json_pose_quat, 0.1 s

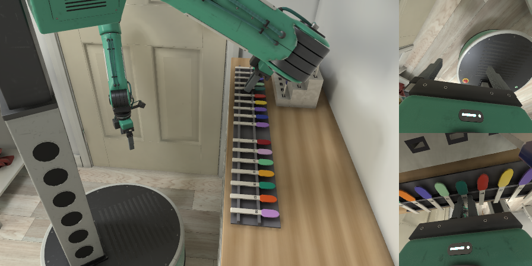R 534 -92 866, -35 26 -90, -57 -82 -1, 11. L 175 253 526, 0 0 -100, -2 -100 0, 110. Camera -77 -839 1412, 39 68 -62, 88 -48 1
{"right": {"position": [0.534, -0.092, 0.866], "rotation": [0.073, -0.930, 0.290, 0.213], "gripper": 0.011}, "left": {"position": [0.175, 0.253, 0.526], "rotation": [0.000, 1.000, -0.008, 0.001], "gripper": 0.110}}

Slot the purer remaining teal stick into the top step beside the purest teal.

{"right": {"position": [0.536, -0.092, 0.890], "rotation": [0.053, -0.942, 0.298, 0.143], "gripper": 0.007}, "left": {"rotation": [0.000, 1.000, -0.007, 0.001]}}
